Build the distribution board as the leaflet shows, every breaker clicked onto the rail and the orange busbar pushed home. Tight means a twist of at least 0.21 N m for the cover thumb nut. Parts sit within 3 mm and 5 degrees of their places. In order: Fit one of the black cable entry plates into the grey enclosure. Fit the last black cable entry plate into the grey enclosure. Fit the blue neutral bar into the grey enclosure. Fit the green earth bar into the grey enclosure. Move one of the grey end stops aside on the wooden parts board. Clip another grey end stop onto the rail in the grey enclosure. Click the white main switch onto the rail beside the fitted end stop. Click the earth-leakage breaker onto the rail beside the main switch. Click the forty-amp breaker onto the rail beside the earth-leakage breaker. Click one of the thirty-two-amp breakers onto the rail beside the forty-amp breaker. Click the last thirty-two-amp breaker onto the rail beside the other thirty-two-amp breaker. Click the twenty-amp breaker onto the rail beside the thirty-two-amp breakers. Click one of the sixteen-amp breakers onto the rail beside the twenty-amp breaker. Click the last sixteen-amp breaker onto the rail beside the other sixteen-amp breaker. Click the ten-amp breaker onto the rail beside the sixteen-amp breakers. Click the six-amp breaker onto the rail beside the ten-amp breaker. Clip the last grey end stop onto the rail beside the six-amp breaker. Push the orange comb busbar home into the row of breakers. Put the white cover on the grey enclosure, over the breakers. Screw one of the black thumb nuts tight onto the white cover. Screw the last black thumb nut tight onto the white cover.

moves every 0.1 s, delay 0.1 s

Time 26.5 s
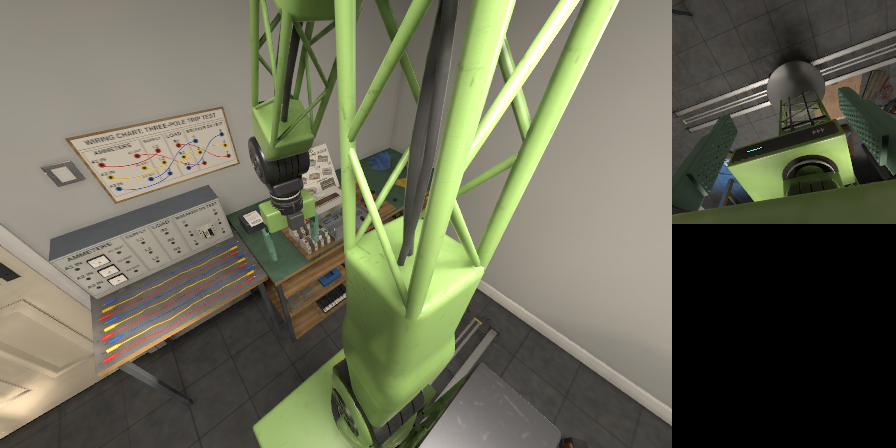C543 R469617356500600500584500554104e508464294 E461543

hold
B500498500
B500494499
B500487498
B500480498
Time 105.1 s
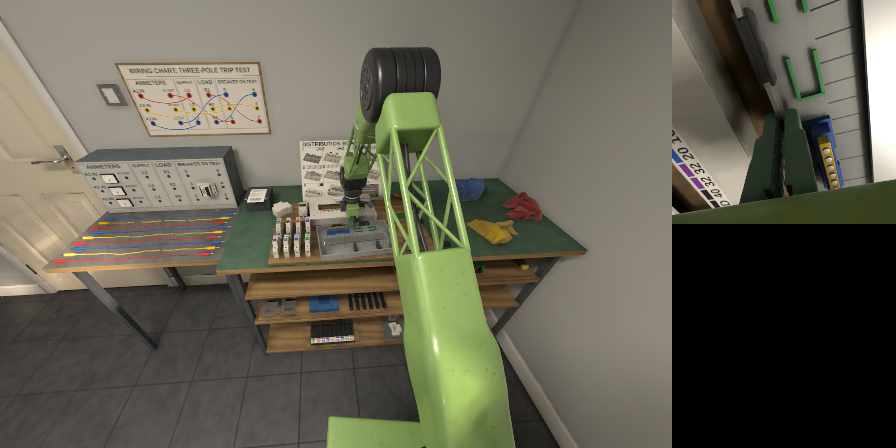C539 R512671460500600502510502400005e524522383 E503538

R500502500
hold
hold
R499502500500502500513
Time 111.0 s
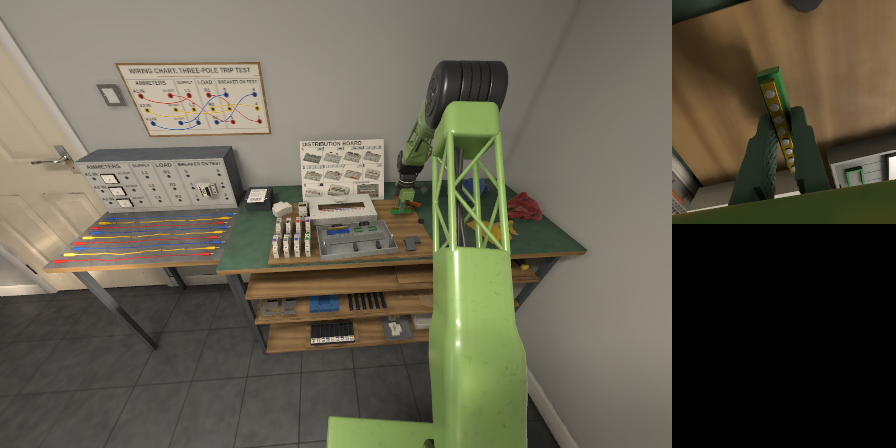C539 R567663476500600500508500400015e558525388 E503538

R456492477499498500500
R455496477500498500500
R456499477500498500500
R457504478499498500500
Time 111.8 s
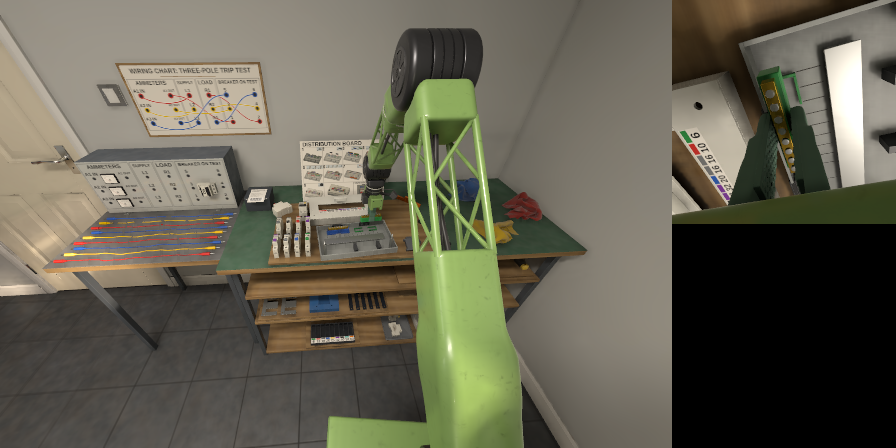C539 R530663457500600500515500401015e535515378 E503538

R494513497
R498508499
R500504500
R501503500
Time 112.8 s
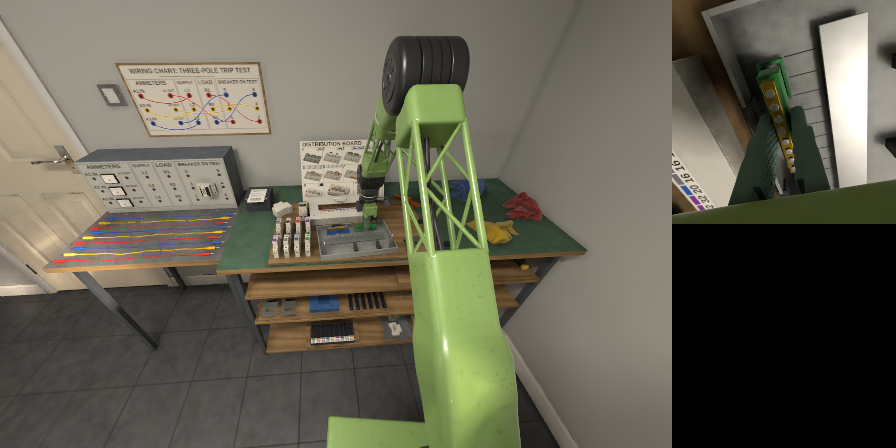C539 R528668455500600500515500401015e534517380 E503538

R499504500
R499505500
R500505500
R500505500
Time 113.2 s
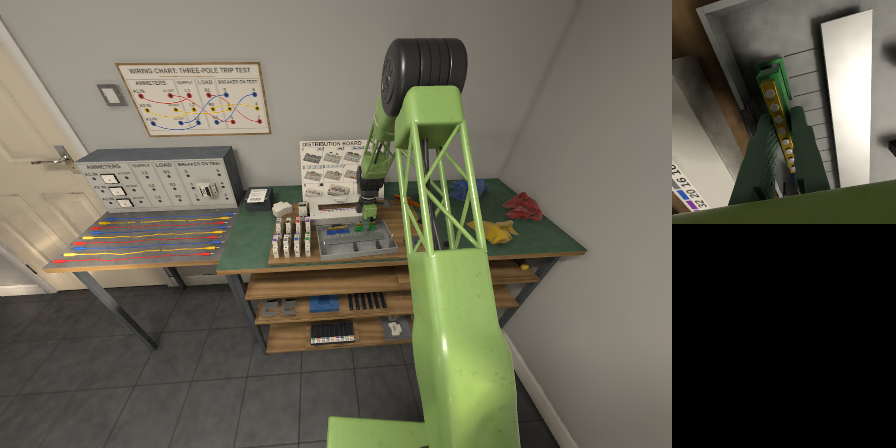C539 R527670455500600500515500401015e534518381 E503538

R500504500
R500504500
R500500500500500500500
R500500500500500499500
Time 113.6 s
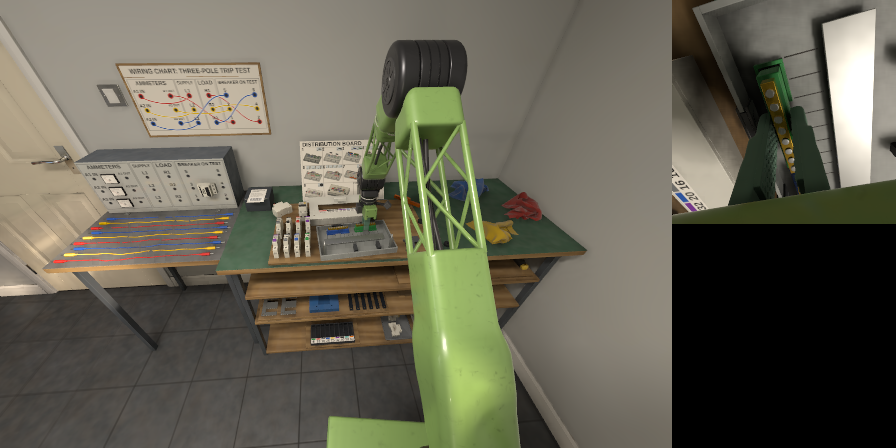C539 R527671455499600500515500401015e534519382 E503538

hold
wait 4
R501500500
R501501500
R501501501
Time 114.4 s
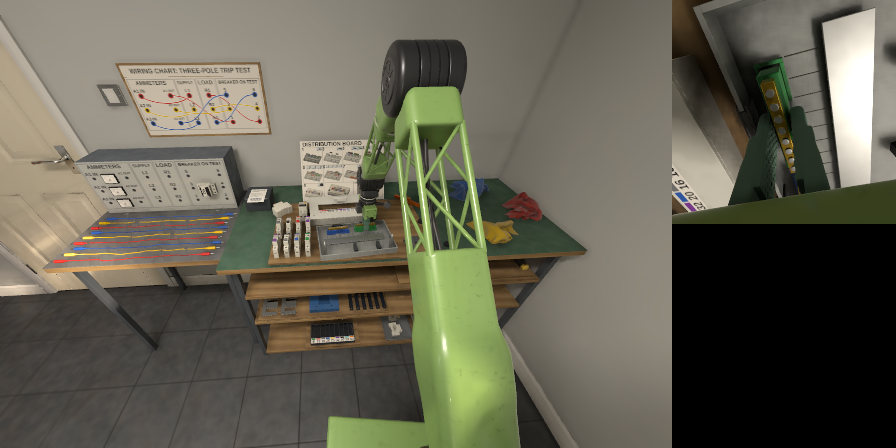C539 R527671455500600500516500401015e534519382 E503538

hold
hold
R499500500
hold
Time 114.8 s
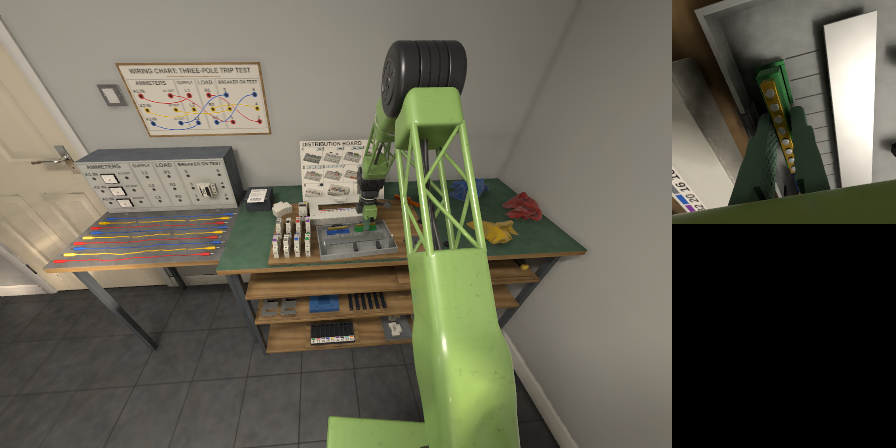C539 R528671456500600500515500401015e534519382 E503538

R499500499
hold
R499500498
R500500498
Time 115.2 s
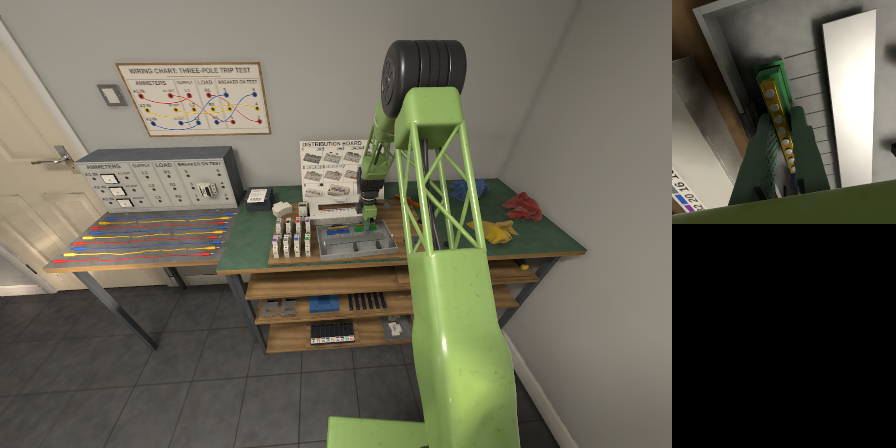C539 R527671455500600500515500401015e534519382 E503538

R501500499
R501500499499500500500
R501500500
R501500501
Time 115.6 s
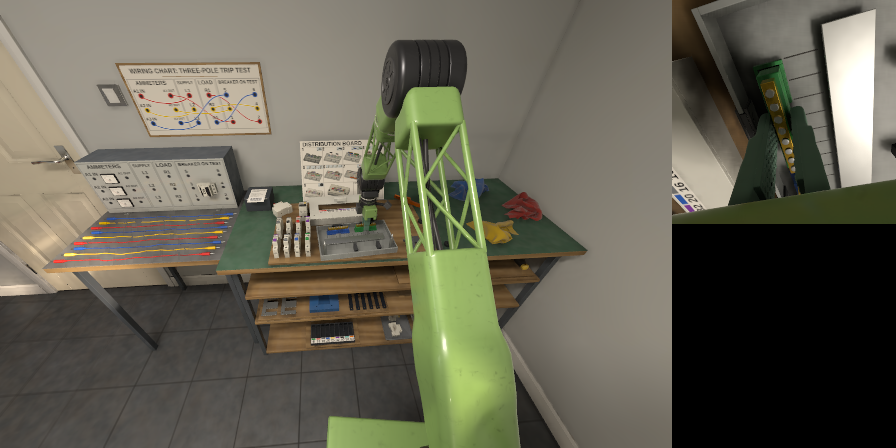C539 R528671455500600500515500401015e534519382 E503538

hold
R499500501
R498500501
hold
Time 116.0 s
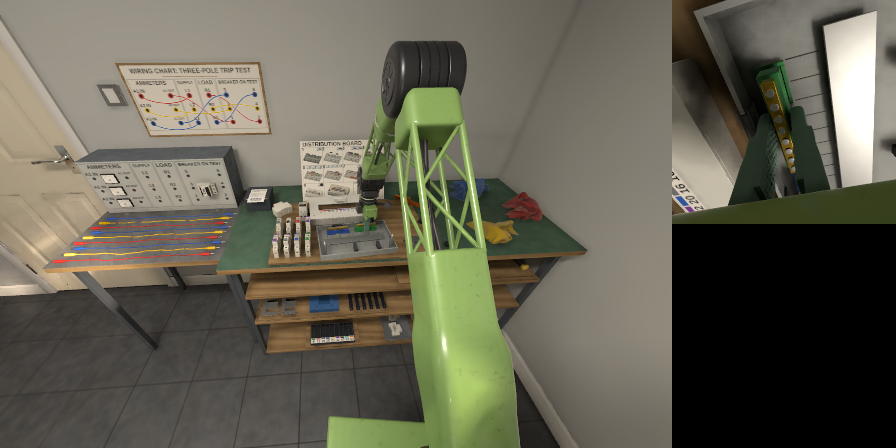C539 R528671456500600500515500401015e534519382 E503538

R500501499
R500502499
R500502500
hold
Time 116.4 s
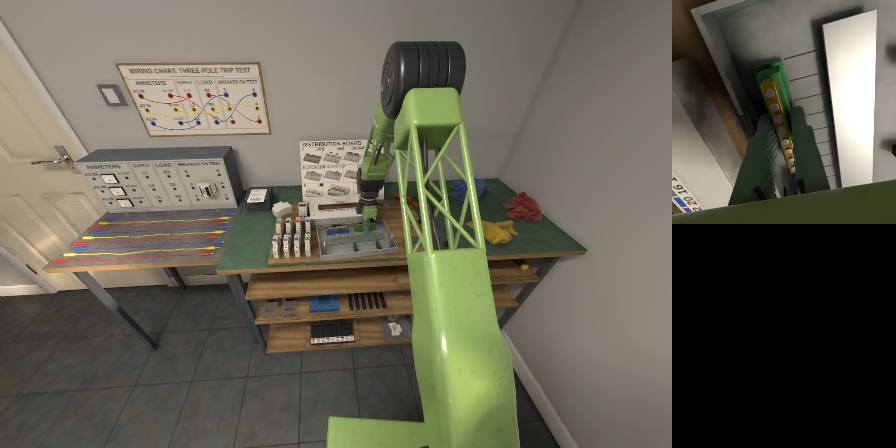C539 R527672455500600500515500401015e534519382 E503538

hold
R500502500
R499503500
R499505500
R500508500
R500510500
R500512500
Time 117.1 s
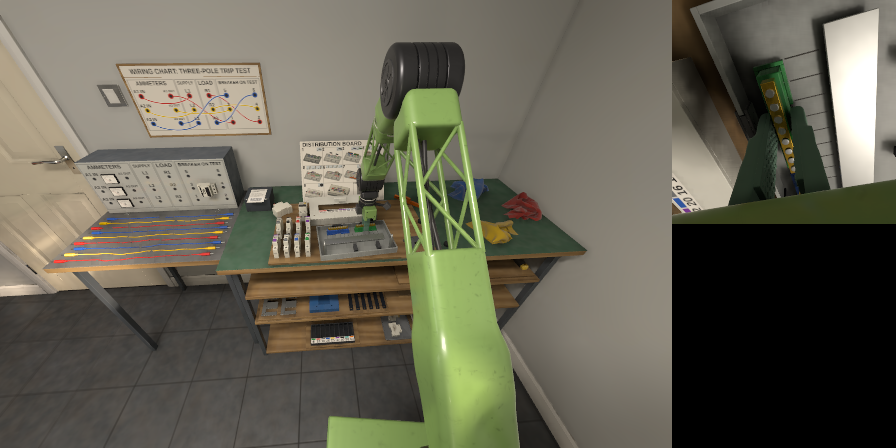C539 R527672456500600500515500401015e534519383 E503538

R499512500
R499511500
R499508500
R499504500
R499501500
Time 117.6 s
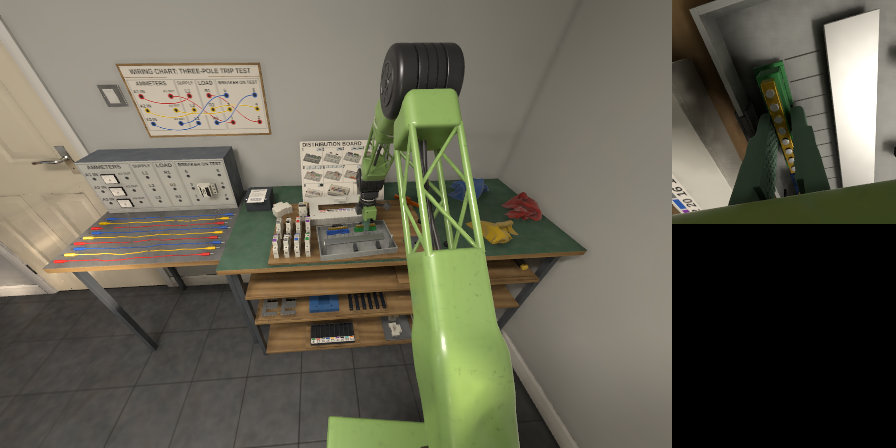C539 R527672456500600500515500401015e534520383 E503538

R499499500
R499498500
hold
hold
R500500500500500500500
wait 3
R500500500500500500510
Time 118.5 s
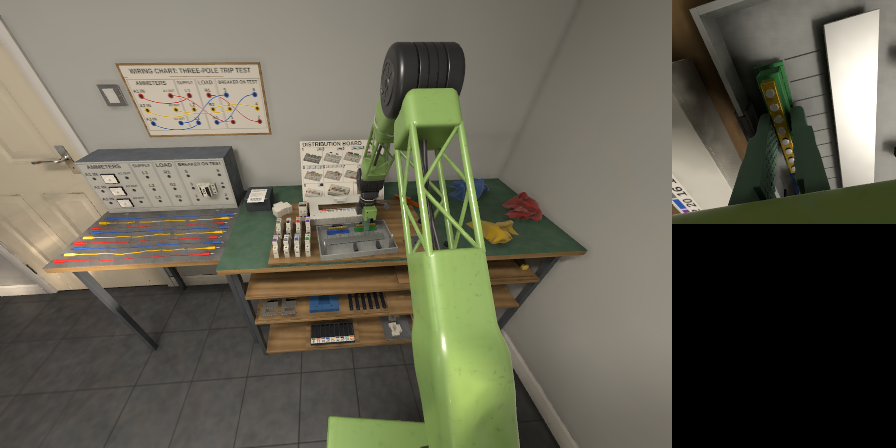C539 R528672456500600500515500401015e534519382 E503538

R500500500500500500505
hold
hold
R500497500
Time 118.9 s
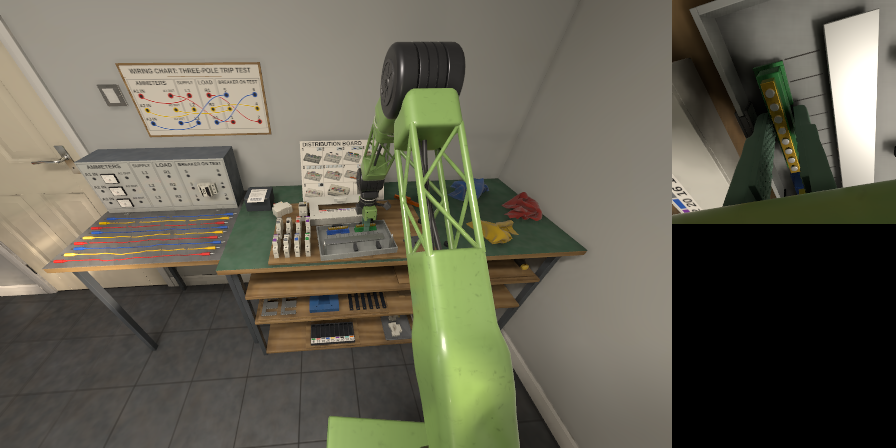C539 R528672456500600500515500401020e534519382 E503538

R500490500
R500482500
R501476499500498500500
R505475497500494500500
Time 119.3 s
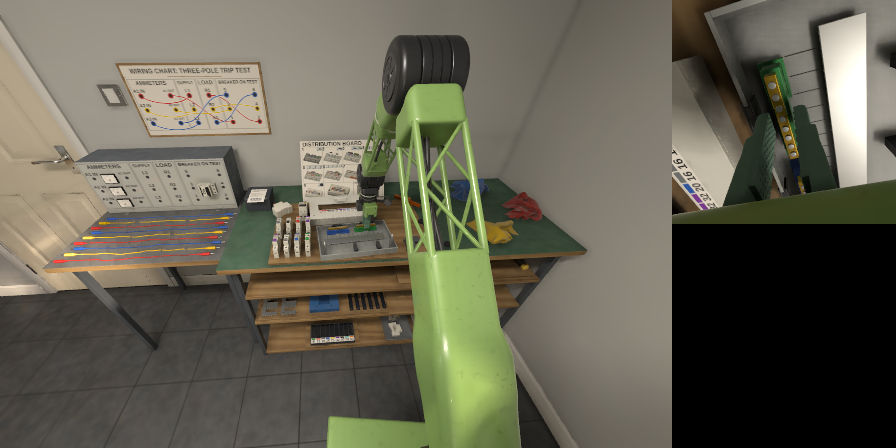C539 R528666456500600500515500401020e534517380 E503538

R512478492501487500500
R519485488501481500500
R525488485502476499500
R527492483502473499500
